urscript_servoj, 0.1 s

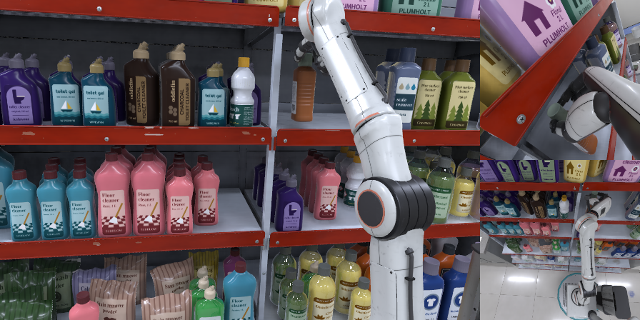R joints 78 5 40 -62 84 79, 53 -597 1572, 21 -90 -37, -97 -23 0, 16, tips 20 44 176, 21 98 178, 9 64 89, -14 61 79, -31 60 73. Torso joints 396. Camera 439 440 1553, -19 -95 -26, -98 18 4
servoj([1.3686, 0.0883, 0.6980, -1.0861, 1.4686, 1.3873])
rq_move(225)
set_thumb([0.020, 0.044, 0.176])
set_index([0.021, 0.098, 0.178])
set_middle([0.009, 0.064, 0.089])
set_ring([-0.014, 0.061, 0.079])
set_little([-0.031, 0.060, 0.073])
set_torso([0.396])

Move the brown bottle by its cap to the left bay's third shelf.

servoj([1.3668, 0.0623, 0.7307, -1.0871, 1.4602, 1.3965])
rq_move(253)
set_thumb([0.024, 0.066, 0.169])
set_index([0.025, 0.075, 0.172])
set_ring([-0.014, 0.062, 0.079])
